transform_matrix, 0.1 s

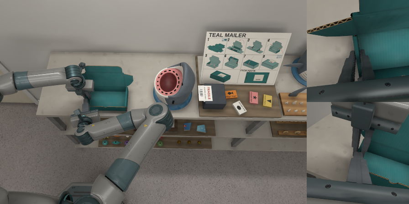R 602 -95 74, 84 22 -49, 25 -97 0, 0. L 651 -88 36, 7 0 -100, 0 -100 0, 13. Base. Camera 70 -450 1230, 42 0 -91, 2 -100 0
right matrix: 0.475 0.250 0.844 0.602 0.121 -0.968 0.219 -0.095 0.872 -0.002 -0.490 0.074; gripper: 0.000
left matrix: 0.997 -0.003 0.072 0.651 -0.003 -1.000 0.002 -0.088 0.072 -0.002 -0.997 0.036; gripper: 0.013
base: 0.000 0.000 0.000

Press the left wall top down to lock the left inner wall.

right matrix: 0.499 0.256 0.828 0.602 0.156 -0.966 0.204 -0.140 0.853 0.028 -0.522 0.090
left matrix: 0.997 -0.003 0.072 0.651 -0.003 -1.000 0.002 -0.088 0.072 -0.002 -0.997 0.037
